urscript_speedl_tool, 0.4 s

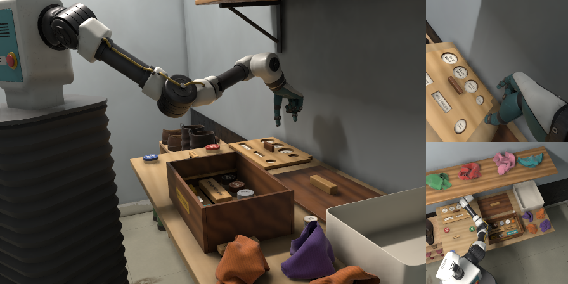R 232 329 1386, 2 100 -3, 77 0 64, 48, tips 15 4 126, 15 90 127, 6 43 72, -10 40 64, -21 39 58. Base. Camera 476, -2 27 96, 100 6 0

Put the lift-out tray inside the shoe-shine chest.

speedl(in_tool([0.058, 0.010, -0.003, -0.05, -0.16, -0.67]), a=5)
rq_move(115)
set_thumb([0.000, -0.005, -0.001])
set_index([0.000, 0.005, -0.002])
set_middle([0.000, 0.002, 0.003])
set_ring([0.000, -0.001, 0.002])
set_little([-0.001, 0.000, -0.001])
set_base([0.000, 0.000, 0.000])
